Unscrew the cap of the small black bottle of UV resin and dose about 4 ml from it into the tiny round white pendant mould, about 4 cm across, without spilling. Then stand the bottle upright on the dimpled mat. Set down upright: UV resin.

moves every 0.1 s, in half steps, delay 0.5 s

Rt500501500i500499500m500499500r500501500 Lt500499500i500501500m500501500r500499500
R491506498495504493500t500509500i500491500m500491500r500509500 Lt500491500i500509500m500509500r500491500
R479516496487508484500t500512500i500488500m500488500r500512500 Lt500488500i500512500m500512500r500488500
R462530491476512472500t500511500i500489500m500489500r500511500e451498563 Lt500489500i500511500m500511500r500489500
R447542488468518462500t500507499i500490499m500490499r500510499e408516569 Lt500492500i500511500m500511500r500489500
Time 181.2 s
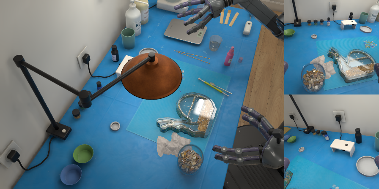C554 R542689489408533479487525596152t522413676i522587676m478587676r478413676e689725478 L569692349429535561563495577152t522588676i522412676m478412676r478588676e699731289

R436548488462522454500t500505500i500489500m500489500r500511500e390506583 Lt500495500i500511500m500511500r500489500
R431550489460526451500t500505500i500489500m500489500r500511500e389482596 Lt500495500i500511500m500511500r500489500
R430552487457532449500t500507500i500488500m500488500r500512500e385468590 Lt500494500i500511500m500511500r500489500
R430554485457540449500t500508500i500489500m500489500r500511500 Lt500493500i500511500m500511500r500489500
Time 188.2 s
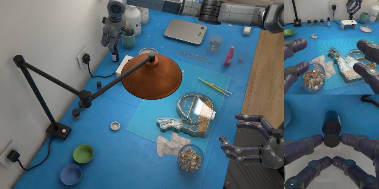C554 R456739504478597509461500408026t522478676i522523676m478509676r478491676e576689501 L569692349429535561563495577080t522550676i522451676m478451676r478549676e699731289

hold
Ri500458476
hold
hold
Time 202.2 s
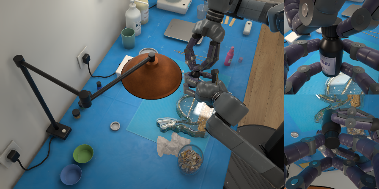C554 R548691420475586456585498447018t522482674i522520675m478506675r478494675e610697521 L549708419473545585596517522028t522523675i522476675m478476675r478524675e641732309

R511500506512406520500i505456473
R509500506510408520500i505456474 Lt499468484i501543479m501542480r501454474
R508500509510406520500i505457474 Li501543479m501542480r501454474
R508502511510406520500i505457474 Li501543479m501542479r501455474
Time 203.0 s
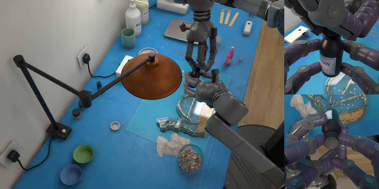C554 R554691421512592462561524576018t522482674i522519675m478506675r478494675e601682523 L549708419473545585596517522028t522523675i522476675m478476675r478523675e641732309

R496500511510408520500i505458475
R494500511510406520500i505458475
R494500509510406520500i505458475
R492500510511406522500t500529486i505458475
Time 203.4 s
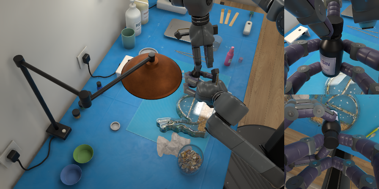C554 R555692424517597481495520598018t522481675i522518674m478506675r478494675e598655525 L549708419473545585596518521028t522523675i522476675m478476675r478523675e641732309

R491498508511408522500i505458475
R491498506513408522500i505458475
R489498504513406522500i505458475
R488496500511406522500i504458475
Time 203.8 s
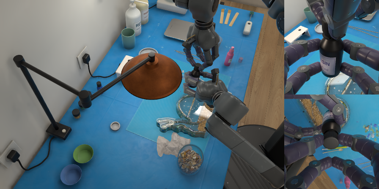C554 R554692427509600499429508570019t521481675i522518674m478506675r478494675e598636521 L549708419473545585596517521028t522523675i522476675m478476675r478523675e641732309

R490496500510422518500i504458475
R492498502509444515500i504458475
R494500499506466509500i504458475
Ri504458475 Lt500468483i501544477m501543479r501455475
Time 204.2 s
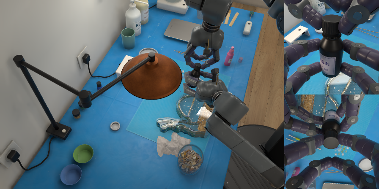C554 R551692428491599507401490507019t522481675i522518674m478506675r478494675e598634521 L549708419473545585596517521028t522523675i522476675m478476675r478523675e641731309

Ri504458475
Ri504458475
Ri504458475
R501496504i504458475
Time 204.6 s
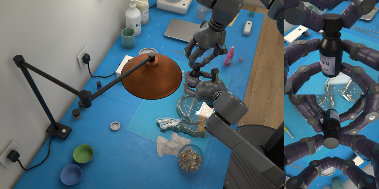C554 R548691428476597504413480455019t522481675i522518674m478506675r478494675e599643524 L549708419473545585596517522028t522523675i522475676m478476675r478523675e641731309

R501492504i504458475
R501490504i504458475
R501488504i504458475
R501488504i504458475
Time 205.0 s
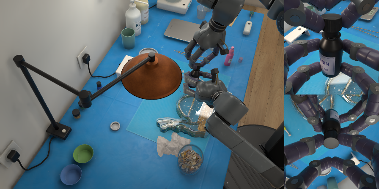C554 R548691428475597504414480453019t522481675i522518674m478506675r478494675e599644524 L549708419473545585596517522028t522522675i522475676m478476675r478523675e641731309

R500490502i504458476
R500492500i504458476
Ri504458476 L500498500
Ri504458476
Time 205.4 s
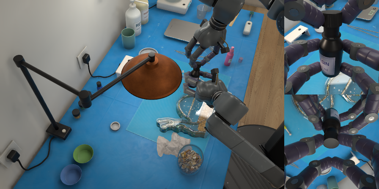C554 R548690428475597504414480453018t521481675i522518674m478506675r478494675e599645524 L549708419473545585596517522028t522522675i522475675m478475675r478523675e641731309

Ri504458476
Ri504459476m500459472r500541472 Lt500469485i501543478m501542479r501456476
R502486502t500523490i504466482m500465478r500535478 Lt500474488i501536483m501535484r501463481
R505468505t500519492i504471486m500470483r500530483 Lt500478491i501531488m501530488r501468486
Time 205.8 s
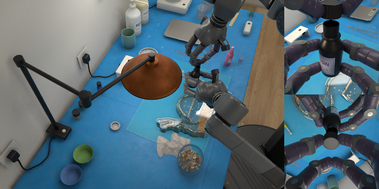C554 R548688429475597504414480453018t521481675i522518674m478506675r478494675e599645524 L549708419473545585596517522028t522522675i522475675m478475675r478523675e641732309

R497466517500514498500t500516494i504475489m500474486r500526486 L493504495t500481492i501527490m501526490r501472488
R484478530499536494500t501515494i504478490m500476487r500524487e500494500 L483512487498498502500t500483494i501524492m501523492r501475490
R469494539498550492500t501513495i504480492m500478489r500522489 L469522476495498505500t500484494i501522492m501521493r501477491
R459504541498558492500i504481492m500479489r500521489 L457530468493498505500t500485494i501521493m501520493r501478491
R458508543500562492500t500512495i504482493m500480490r500520490 L445538460493496507500t500486494i501520493m501519493r501479492e497496495
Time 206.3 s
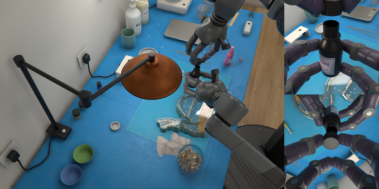C554 R549686429475597504414479453019t521481675i522518674m478506675r478494675e600644524 L549708419473545585596517522028t522522675i522475675m478475675r478523675e641732309

R460510543500564492500i504483493m500481490r500519490 L438544455492494510500t500486495i501519494m501518494r501480493e497496496
R460510543499562494500t499512496i504484494m500481491r500519491 L435546452490494510500i501519494m501518494r501481493e493494495
R458510545499562494500i504484494m500482491r500518491 L433546450490496510500t500487495i501518494m501518494r501481493e491492496
R458520545501562494500i504484494 L433548450490496510500i501518494m501518494r501481493e489492496
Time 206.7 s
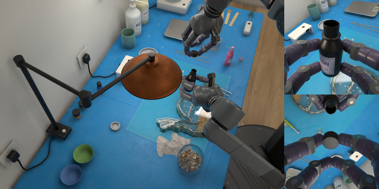C554 R544682436481598509404483480020t522480675i522518675m478507675r478493675e600643524 L544711415471546584595520522029t522523675i522475676m478475676r478523675e641731308

R458534543501562494500i504485494 L433546450490494510500i501518494m501517494r501481493e487490498
R460554543498562492500i504485493 L431546453490492510500i501518494m501517494r501481493e484490501
R460574545498560492500i504485494 L428544455490492510500i501518494m501517494r501482493e478488504
R458588545499560494500i503484494 L425542460488492511500i501518494m501517494r501482493e473486507
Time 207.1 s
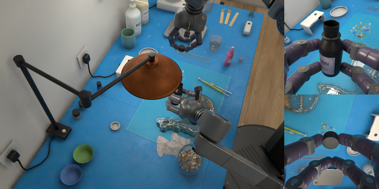C554 R536684446493599515404489528020t522479675i522518675m478507675r478493675e599639523 L530721405465549580593528524029t522523675i522475676m478475676r478523675e640730307

R458590545499560494500i503484494 L420538465486490511500i501518494m501517494r501482493e468482513
R462590542499558494500i503484494 L417532472484488511500e462478516
R462590542499558494500i503484494 L414528476482486512500
R462590544499558494500i503484494 L411524483482486512500
